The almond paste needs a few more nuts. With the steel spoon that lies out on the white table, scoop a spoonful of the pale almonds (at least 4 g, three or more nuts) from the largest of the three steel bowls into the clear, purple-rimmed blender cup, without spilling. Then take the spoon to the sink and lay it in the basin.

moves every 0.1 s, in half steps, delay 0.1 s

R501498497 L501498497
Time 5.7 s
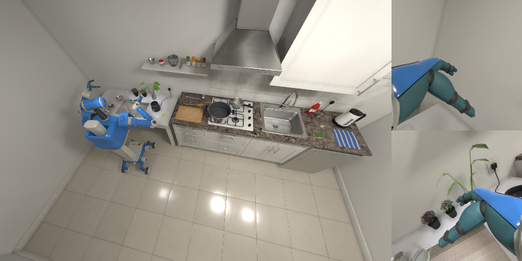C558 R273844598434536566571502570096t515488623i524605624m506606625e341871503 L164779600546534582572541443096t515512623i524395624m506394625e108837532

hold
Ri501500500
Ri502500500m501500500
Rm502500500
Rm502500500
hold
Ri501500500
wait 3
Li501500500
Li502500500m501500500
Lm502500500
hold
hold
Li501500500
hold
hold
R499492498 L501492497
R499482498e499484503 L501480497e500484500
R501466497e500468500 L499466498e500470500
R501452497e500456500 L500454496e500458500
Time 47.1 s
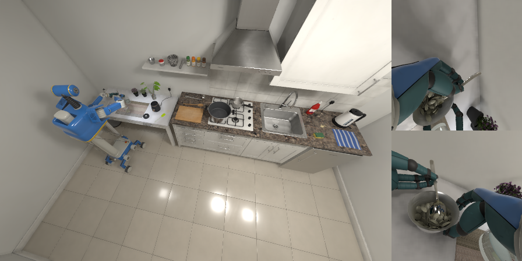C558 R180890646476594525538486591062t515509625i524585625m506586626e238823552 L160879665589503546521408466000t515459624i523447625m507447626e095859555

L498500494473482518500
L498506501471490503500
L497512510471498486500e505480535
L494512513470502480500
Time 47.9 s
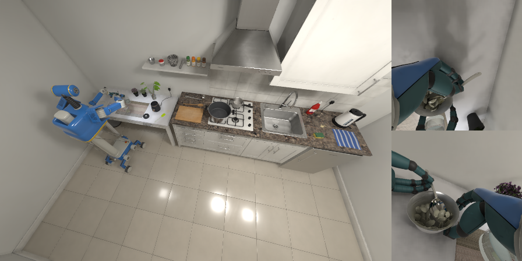C558 R180890646476594525538485591062t515508624i524585625m507586626e238823552 L158884668586520547519402505000t515459624i523447625m508447626e100852566

L494500511464500486500
L497494508464500484500
L499484503465500484500i498506498m497514493
L501474497471500482500
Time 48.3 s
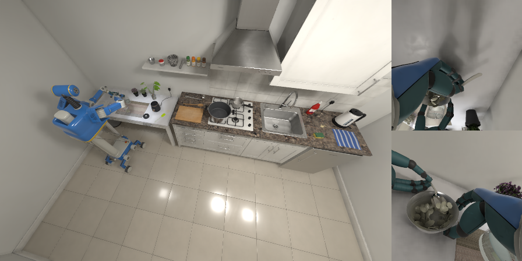C558 R180890646476594525538486591062t515508624i524585625m507586626e238823552 L156885670588523541509406534000t515459624i524448625m509447626e104844576

L500472496475498482500
L500478496485498489500m496514492
hold
hold
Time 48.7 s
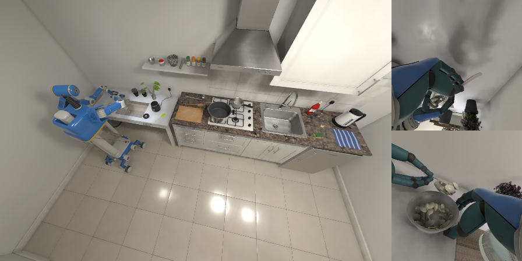C558 R180890646476594525538486591062t515508624i524585625m506586626e238823552 L156880670590520538498413550000t515460624i523447625m509447626e106837581

hold
hold
hold
hold
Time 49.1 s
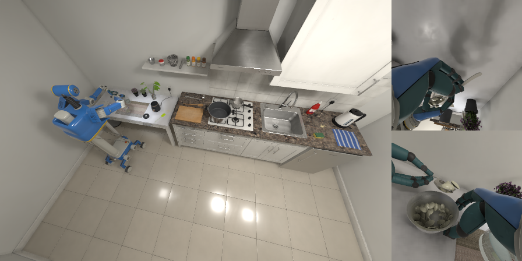C558 R180890646476594525538486591062t515508624i524585625m506586626e238823552 L157880670590520538498413550000t515460624i523447625m509447626e106837581

hold
R510478487
R520458479 L501494497501500497500
R525428477e551464499 L503490497506498489500
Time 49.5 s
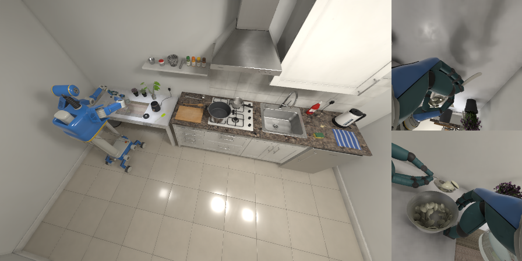C558 R180889645476594525538486591062t515508624i524585625m507586626e239823552 L156880670590520538498413550000t515460624i523447625m509447626e106837581

R521406478e550452501 L504486494511494480500
R518390480e546444503 L501484493514492477500
R517390478e540446503 L503478492514492477500
R519392477499500503500e542446498 L512472487510496483500
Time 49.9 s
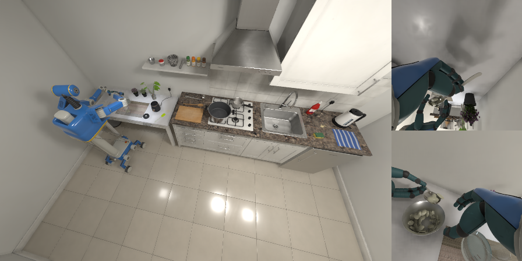C558 R184875642476594525539485591062t515508624i524585625m506586626e250814552 L157879670591510541489412545000t515460624i523447625m509447626e105842578

R526398472499502507500t500502500m500499500e548452489 L519470477505500491500
R542416459499506518500t500507500i500497500m500497499e560468473 L527460470503504497500
R553436444498510527500t500504500i500496500m500496500 L534454462502506499500
R559460437496512534500t500506500m500497500 L539450458501506502500
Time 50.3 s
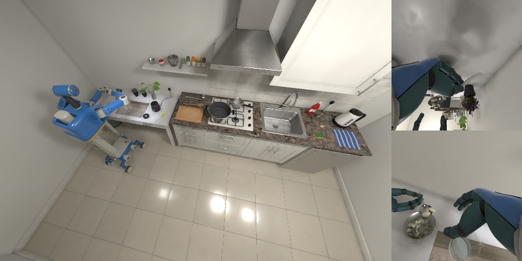C558 R190852636471592525541488590059t515510624i524585625m506585625e261805549 L160872667591498542479411540000t515460624i523447625m509447626e104847572

R561472437497514536500t500502500i500496500m500496500 L541446458501506502500
R559482437497514536500t500506500 L539448458500506500500
R557484438497514536500t500502500i500496500m500496500e566508422 L539450458500506500500
R557484438497514536500t500505500m500497500 L541456453500508500500
